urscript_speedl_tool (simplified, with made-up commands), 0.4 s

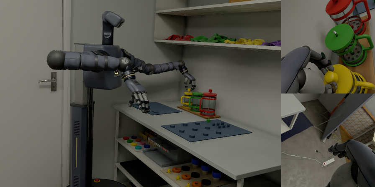R 8 325 1362, 0 100 0, 70 0 -72, 96, tips 15 -12 123, 21 106 124, 4 106 125, -13 107 122, -28 104 102. L 429 395 2418, 0 100 0, -85 0 53, 22, tips 15 -28 124, 24 -65 125, 6 -65 125, -10 -42 56, -22 -42 51. Base. Camera 565, 1 19 98, 100 -5 0

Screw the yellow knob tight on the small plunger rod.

right: speedl(in_tool([0.000, 0.000, 0.000, 0.00, 0.00, 0.00]), a=5)
right: rq_move(0)
right: set_thumb([0.000, 0.000, 0.000])
right: set_index([0.000, 0.000, 0.000])
right: set_middle([0.000, 0.000, 0.000])
right: set_ring([0.000, 0.000, 0.000])
right: set_little([0.000, 0.000, 0.000])
left: speedl(in_tool([0.000, -0.002, -0.001, -0.01, 0.00, -1.08]), a=5)
left: rq_move(182)
left: set_thumb([0.000, 0.004, 0.001])
left: set_index([0.000, -0.004, 0.000])
left: set_middle([0.000, -0.006, 0.000])
left: set_ring([0.000, 0.000, 0.000])
left: set_little([0.000, 0.000, 0.000])
set_base([0.000, 0.000, 0.000])
